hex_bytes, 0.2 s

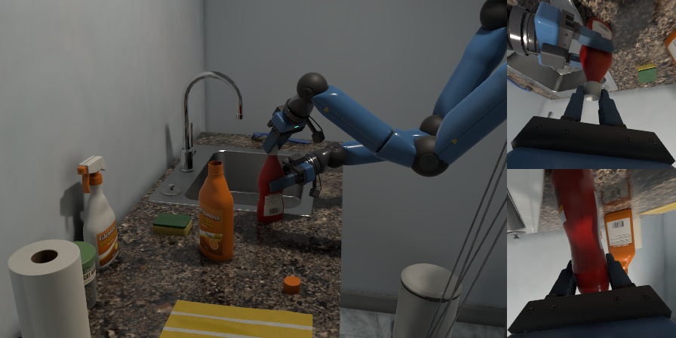R 54 561 1281, -87 21 -44, 45 0 -90, 52. L 61 453 1285, -39 82 42, -73 0 -68, 29. Camera 681, 1 38 93, 100 -2 0

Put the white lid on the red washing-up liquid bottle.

8008008008008008008C98017FD80190D7FF982FC5
